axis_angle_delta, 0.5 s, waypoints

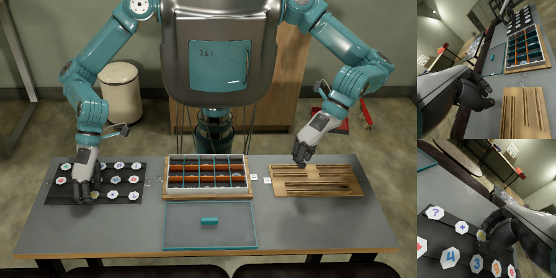R 547 -358 19, 1 0 -100, 96 -28 1, 32, tips 15 23 124, 23 71 125, 7 70 125. L 528 202 118, 0 0 -100, -64 77 0, 12, tips 13 -33 124, 21 -61 125, 4 -61 125. Base. Camera 1209 -75 784, -75 3 -66, 3 100 1

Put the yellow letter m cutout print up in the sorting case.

right position: 0.0 0.1 0.0; gripper: 2.2; thumb: 0.0 0.5 0.0; index: 0.0 -0.5 0.0; middle: 0.0 -0.5 0.0
left position: 0.0 0.0 0.0; gripper: 1.3; thumb: 0.0 0.0 0.0; index: 0.0 0.0 0.0; middle: 0.0 0.0 0.0
base: 0.0 0.0 0.0
